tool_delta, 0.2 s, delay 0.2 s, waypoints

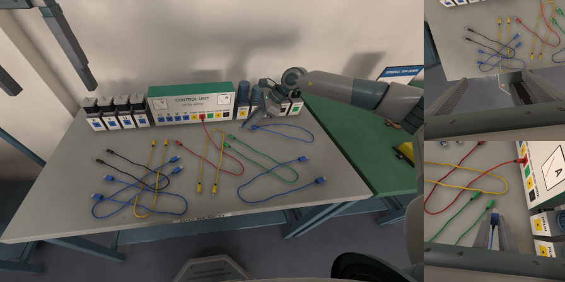R 153 517 546, -49 87 5, 11 0 99, 17. L -302 172 289, 0 100 0, 99 0 12, 128. Base. Camera 595, 0 75 66, 100 0 0

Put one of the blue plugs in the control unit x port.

R646487581464501563484 L500499500500500500500 B500500500
